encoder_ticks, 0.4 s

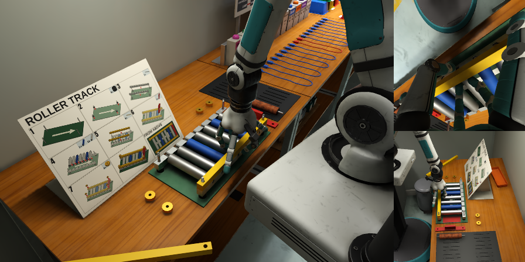R joints 4 23 140 -2 17 -13, 390 -23 60, 1 -1 -100, 98 20 0, 38, tips 0 -27 146, 113 -36 129, 16 22 146, -16 22 147, -113 -37 129. Torso joints 780. Base. Camera -41 501 662, 60 -50 -63, -65 -76 -1
2091,2306,3644,2025,2237,1897,38,0,-27,146,113,-36,129,16,22,146,-16,22,147,-113,-37,129,780,0,0,2048

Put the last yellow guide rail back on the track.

2052,2217,3662,2029,2309,1955,38,0,-27,146,112,-36,129,16,22,146,-16,22,147,-113,-36,129,780,0,0,2048
